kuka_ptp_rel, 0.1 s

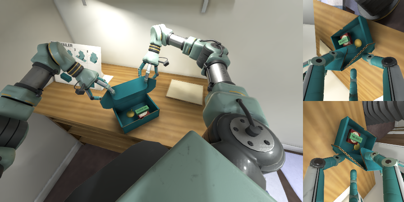R joints 88 59 -82 74 -100 120 83, 497 -339 189, -19 52 -83, 30 84 46, 52, tips 0 -33 145, 34 18 147, -26 15 145. L joints 82 -4 -64 53 -120 117 106, 527 -127 189, -33 -44 -83, -4 89 -45, 51, tips 0 32 145, 33 -18 146, -26 -15 145. Torso joints 357. Base. Head -40 48. Camera 96 -44 570, 51 -43 -75, -64 -77 1

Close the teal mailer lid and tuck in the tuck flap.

R: PTP_REL {A1 -1.92, A2 -0.02, A3 1.09, A4 -1.83, A5 3.14, A6 0.12, A7 -1.56}
R: GRIP(39.2)
R: SET_thumb({thumb_x 0.0, thumb_y 1.6, thumb_z -1.1})
R: SET_index({index_x -1.9, index_y -1.4, index_z -1.0})
R: SET_middle({middle_x 2.1, middle_y -1.2, middle_z -0.6})
L: PTP_REL {A1 -1.88, A2 0.43, A3 2.13, A4 0.32, A5 1.36, A6 -1.22, A7 0.64}
L: GRIP(39.0)
L: SET_thumb({thumb_x 0.0, thumb_y -1.4, thumb_z 0.0})
L: SET_index({index_x -2.1, index_y 1.2, index_z 0.0})
L: SET_middle({middle_x 2.1, middle_y 1.1, middle_z -0.2})
